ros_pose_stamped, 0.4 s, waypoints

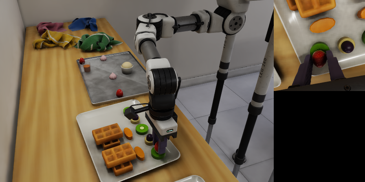R 645 427 45, 1 0 -100, 17 -99 0, 28. Base. Camera 799 929 583, -15 -82 -55, -98 19 -2
pose: {position: {x: 0.6447, y: 0.4265, z: 0.0452}, orientation: {x: 0.996, y: 0.084, z: 0.004, w: 0.002}}
gripper: {position: 0.0285}
base: {forward: 0.0000, left: 0.0000, turn_left: 0.000}

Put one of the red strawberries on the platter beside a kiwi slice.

pose: {position: {x: 0.6459, y: 0.4256, z: 0.0349}, orientation: {x: 0.996, y: 0.084, z: 0.004, w: 0.002}}
gripper: {position: 0.0365}
base: {forward: -0.0001, left: 0.0000, turn_left: 0.000}
